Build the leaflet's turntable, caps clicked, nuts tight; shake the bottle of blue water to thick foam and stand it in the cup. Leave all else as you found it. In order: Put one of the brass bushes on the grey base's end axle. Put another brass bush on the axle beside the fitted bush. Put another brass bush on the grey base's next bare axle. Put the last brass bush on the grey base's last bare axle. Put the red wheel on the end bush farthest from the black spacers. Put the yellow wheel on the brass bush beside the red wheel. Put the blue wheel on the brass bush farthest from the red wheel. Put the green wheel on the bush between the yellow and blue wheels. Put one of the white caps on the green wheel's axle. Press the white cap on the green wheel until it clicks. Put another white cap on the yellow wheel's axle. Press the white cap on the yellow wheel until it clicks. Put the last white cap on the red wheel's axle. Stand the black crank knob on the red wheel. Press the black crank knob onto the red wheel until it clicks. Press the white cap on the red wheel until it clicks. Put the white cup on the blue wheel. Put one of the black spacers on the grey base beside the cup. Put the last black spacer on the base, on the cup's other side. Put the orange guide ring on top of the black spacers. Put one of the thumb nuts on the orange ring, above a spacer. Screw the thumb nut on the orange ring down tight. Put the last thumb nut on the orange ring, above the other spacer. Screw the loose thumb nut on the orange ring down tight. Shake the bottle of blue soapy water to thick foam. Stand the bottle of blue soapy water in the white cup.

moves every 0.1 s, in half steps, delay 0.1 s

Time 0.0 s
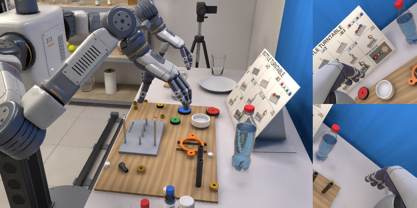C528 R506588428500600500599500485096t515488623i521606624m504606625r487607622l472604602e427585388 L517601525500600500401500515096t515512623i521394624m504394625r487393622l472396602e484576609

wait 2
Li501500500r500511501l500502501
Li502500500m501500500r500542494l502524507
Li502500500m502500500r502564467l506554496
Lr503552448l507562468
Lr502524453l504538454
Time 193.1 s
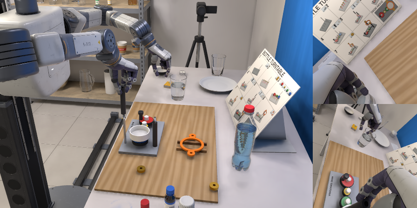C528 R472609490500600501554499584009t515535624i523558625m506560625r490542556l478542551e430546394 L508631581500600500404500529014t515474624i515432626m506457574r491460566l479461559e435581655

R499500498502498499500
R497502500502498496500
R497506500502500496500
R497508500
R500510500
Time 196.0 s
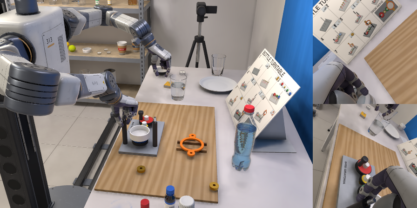C528 R472641490502600502554497584009t515535624i524558625m506560625r490543556l478542551e438563394 L508631581500600500404500529014t515474624i515432626m506457574r491460566l479461559e435581655

Rt501510497i499495498m500495498
R502498499t500503499i500498499m500498499
Rt500499500i500501500m500501500
R502492499t500497500i500503500m500503500
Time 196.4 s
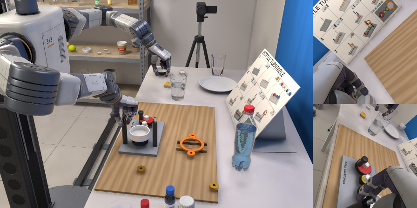C528 R472641490502600502554497584010t515534624i524558625m505560625r490543556l478542551e438563394 L508631581500600500404500529014t515474624i515432626m506457574r491460566l479461559e435581655

R503472500t500495500i500505500m500505500
R511450505500502500500t500483500i501518500m500518500r500498503l501498503
R539450517500510500500t500474500i499529499m501527500r500499503l501497504
R571466531500520500500t500466500i499535500m501534500r500498507l500498504e545474539
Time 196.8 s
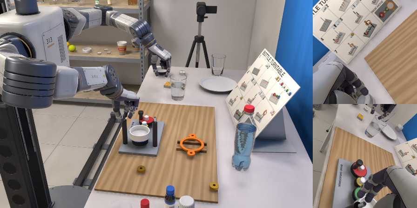C528 R474634491502600502555497584032t515524625i525570626m505572625r490542558l478541552e437560394 L508631581500600500404500529014t515474624i515432626m506457574r491460566l479461559e435581655

R595494538498540501500t500471499i499528499m501527500l501498504
R604514539498558501500r500500503
R607524530500566500500r500500502l501499503
R609526516500568500500r500500502e562532564
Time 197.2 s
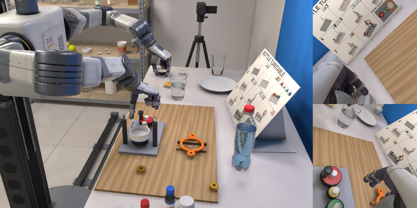C528 R493633498501600501578499563096t515491624i524603625m506603626r490541563l479539557e449559404 L508632581500600500404500528014t515474624i515432626m506457574r491460566l479461559e435581655

R611526497500570500500r500500502e552526559
R609526481500570500500r500500502l500500501e541526551
R607528464500568500500l500501501e532528541
R601532453500566500500e528528539
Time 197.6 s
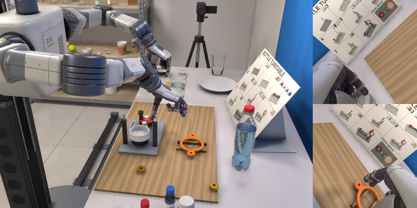C528 R515638497500600500598500520096t515490624i524604625m506604626r490540566l479538559e460565416 L508631581500600500404500529014t515474624i515432626m506457574r491460566l479461559e435581655

R584542453500554500500e524532537
R567554460499540498500e518538529
R546562472499520498500e512538521
R529560482
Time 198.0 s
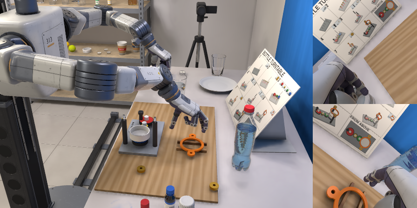C528 R531647489500600501599500486096t515490624i524604625m506604626r490540566l479539559e465571423 L508631581500600500404500528014t515474624i515432626m506457574r491460566l479461559e435581655

R513552491
R505538497500500500500
R502522499
hold
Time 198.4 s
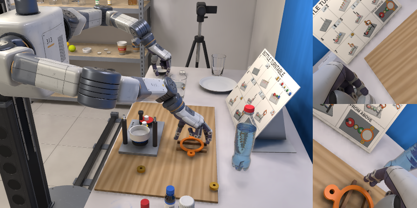C528 R534657487500600500599500485096t515490624i524604625m506604626r490540566l479539559e466577425 L508631581500600500404500528014t515474624i515432626m506457574r491460566l479461559e435581655

R500502500
hold
hold
R500502500
R500506500
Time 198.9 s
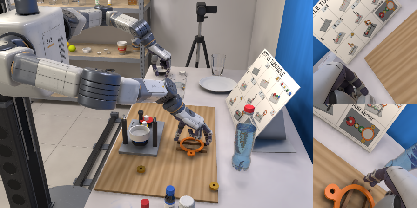C528 R534658487500600500599500485096t515490624i524604625m506604626r490540566l479539559e466578426 L508631581500600500404500529014t515474624i515432626m506457574r491460566l479461559e435581655

R500510500
R500510500499502498500
R500510500
R498512501
